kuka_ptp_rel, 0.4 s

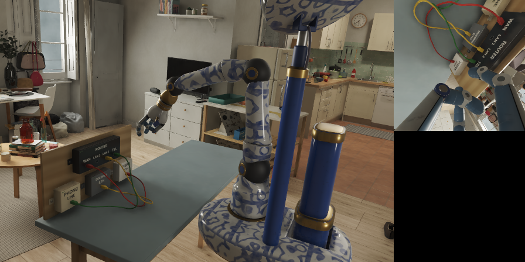R joints 40 0 38 112 2 38 -4, 537 -10 303, 50 1 -87, 87 1 50, 39, tips 0 29 102, 23 13 147, -23 13 146. Torso joints 512. Base. Camera -215 1099 710, 41 -87 -27, -89 -44 8

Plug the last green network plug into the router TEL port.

PTP_REL {A1 -0.01, A2 0.06, A3 0.00, A4 -0.04, A5 -0.05, A6 0.00, A7 0.02}
GRIP(58.2)
SET_thumb({thumb_x 0.0, thumb_y -20.9, thumb_z 30.4})
SET_index({index_x 22.4, index_y 13.6, index_z 2.4})
SET_middle({middle_x -22.4, middle_y 13.8, middle_z 2.4})
